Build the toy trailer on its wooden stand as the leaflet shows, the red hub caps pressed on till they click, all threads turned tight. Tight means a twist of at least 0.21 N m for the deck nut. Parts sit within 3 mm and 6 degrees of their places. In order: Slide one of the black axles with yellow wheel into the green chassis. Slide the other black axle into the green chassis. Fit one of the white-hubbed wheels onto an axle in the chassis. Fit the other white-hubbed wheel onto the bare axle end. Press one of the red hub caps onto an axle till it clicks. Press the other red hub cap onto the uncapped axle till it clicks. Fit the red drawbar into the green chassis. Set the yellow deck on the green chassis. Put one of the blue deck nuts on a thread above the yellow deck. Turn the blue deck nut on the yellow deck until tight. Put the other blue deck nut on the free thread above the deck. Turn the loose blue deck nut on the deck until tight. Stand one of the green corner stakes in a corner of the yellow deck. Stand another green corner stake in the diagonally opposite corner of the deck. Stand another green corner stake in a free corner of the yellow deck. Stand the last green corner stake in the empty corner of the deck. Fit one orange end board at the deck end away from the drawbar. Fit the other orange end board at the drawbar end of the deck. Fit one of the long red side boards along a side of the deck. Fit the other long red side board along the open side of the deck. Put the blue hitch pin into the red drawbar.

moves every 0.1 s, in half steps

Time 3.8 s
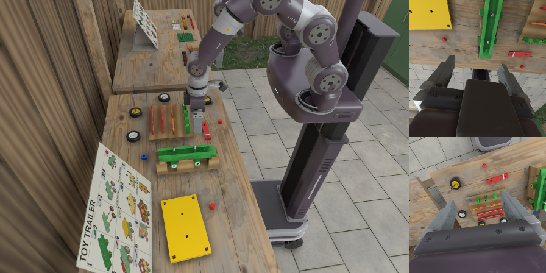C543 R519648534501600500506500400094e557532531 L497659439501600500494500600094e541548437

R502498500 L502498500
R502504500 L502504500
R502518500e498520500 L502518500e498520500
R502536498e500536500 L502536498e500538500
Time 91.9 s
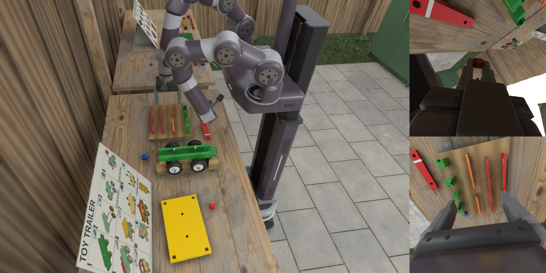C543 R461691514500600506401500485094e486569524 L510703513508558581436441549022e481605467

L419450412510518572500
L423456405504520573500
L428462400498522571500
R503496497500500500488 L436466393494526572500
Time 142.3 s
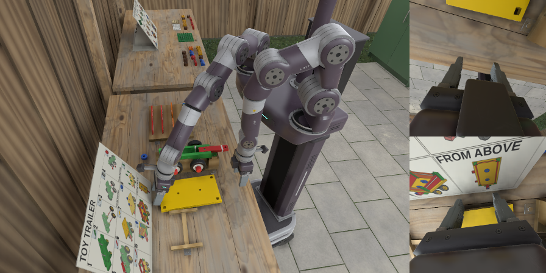C543 R456728404470595490479504598062e506628452 L542719422500600500479500598062e549592422

R522502505500500496500
R529506509503500490500
R537506511505498482500
R542504511505498473500
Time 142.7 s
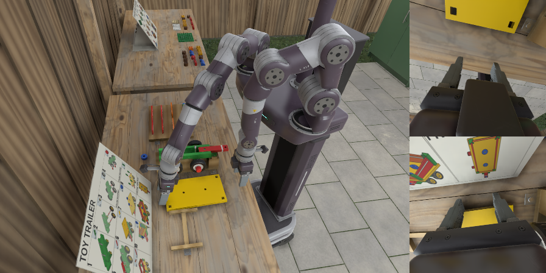C543 R463729406479597492479504598062e507626451 L542719422500600500479500598062e549592422

R545504513506498467500
R545502513506498467500
R544502512504498475500
R537500508503500486500
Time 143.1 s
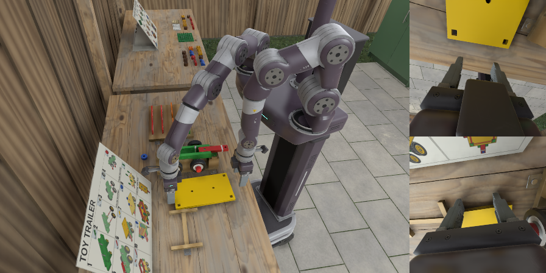C543 R472730408498600495479504598062e505626451 L542719422500600500479500598062e549592422

R524500506502500492500
hold
hold
L501502503
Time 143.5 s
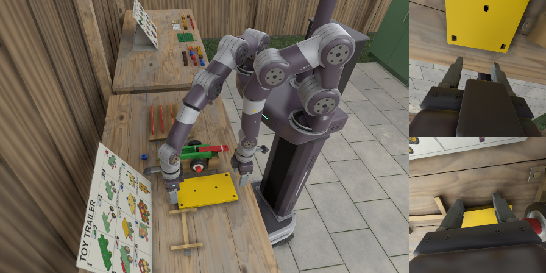C543 R473730408501600496479504598062e505626451 L542719422500600500479500598062e549592422

L502518501e478518499
L501536498e462536500
L498544499
Re502500501 L496538498499498502500e471540498
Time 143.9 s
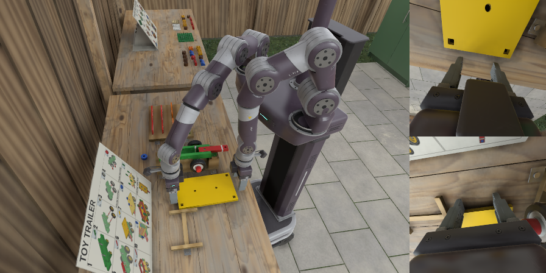C543 R473730408501600496479504598062e505626451 L542727422500600500479500598062e544598422

L498528499
L498520499
R504498502 L491512500e481514497
R507498504 L488506498e477508497
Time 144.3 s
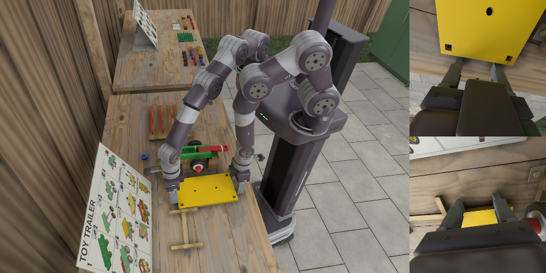C543 R474730408501600496479504598062e505626451 L541731421500600500478500598062e540603422

R510498503 L488502498e486502497
R510500503 L488500498
R512500504 L487498500
hold
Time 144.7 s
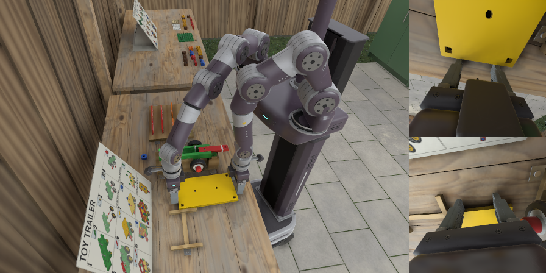C543 R474730408499600495479505598062e506625451 L540731421501600500479500598062e538604421

hold
L487496500
R511494506e502496501 L487490500e500492500
R511484506e502486501 L487480500e500482500
R511480506e500482500 L487478500e500480500
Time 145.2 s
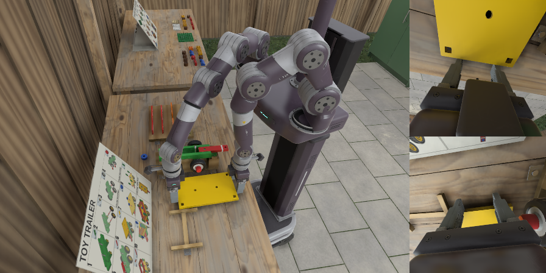C543 R474728408499600495479505598062e506623451 L540730421501600500479500598062e538602421

L487486500
hold
hold
hold
hold
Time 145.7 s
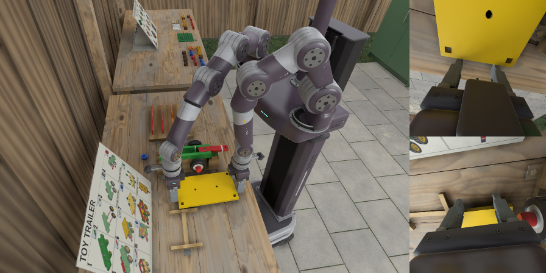C543 R474727408499600495479505598062e506622451 L540728421501600500479500598062e538601421

R512494499 L488486493
R513488493 L489478487498500504500
R515488490503502495500 L491478479498502504500
R515492490502504492500 L491480475
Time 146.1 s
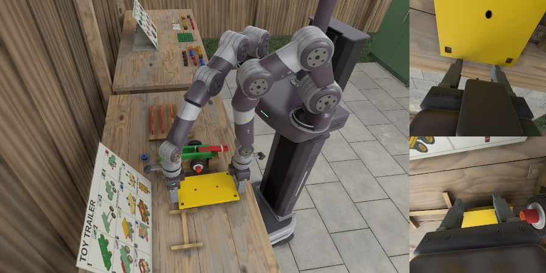C543 R474725406500600495479505598062e506621450 L541726419502600500479500598062e539598419

R513494489502504492500 L490484472500504504500
R513496489501504494500 L491486475
L491490484
L488494493498500504500
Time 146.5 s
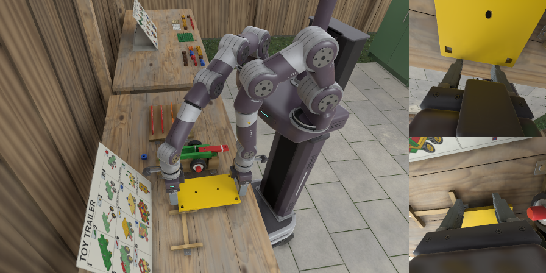C543 R475724403502600495482505598062e506623449 L542724414502600501482500598062e540596414

hold
R511500506502500496500 L487496500
hold
hold
